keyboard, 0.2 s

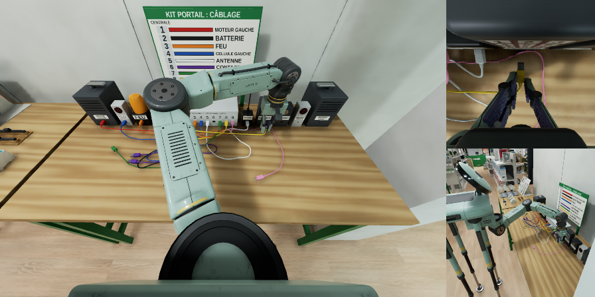R 191 450 496, -1 100 8, 100 1 -1, 14. Base. Head 0 50. Camera 504, 0 77 64, 100 0 0

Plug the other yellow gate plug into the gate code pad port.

> d4 f4 w5 x14
